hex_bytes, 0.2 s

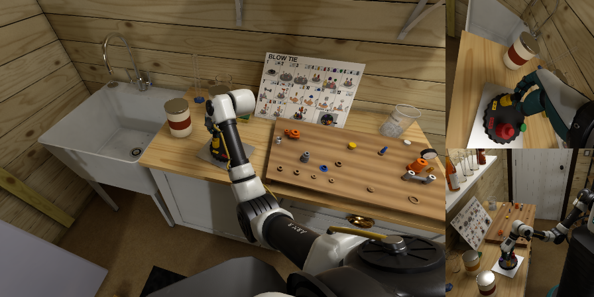R -28 526 553, 1 100 6, -66 -4 75, 14, tips 16 30 124, 23 61 125, 6 59 125, -10 43 56, -22 42 51. Base. Head -21 48. Camera 1548, 0 75 67, 100 0 0

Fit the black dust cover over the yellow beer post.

8067F087D800800800FFB8289487277ED75A7BD7F97627A2800800800800800800800800800800800
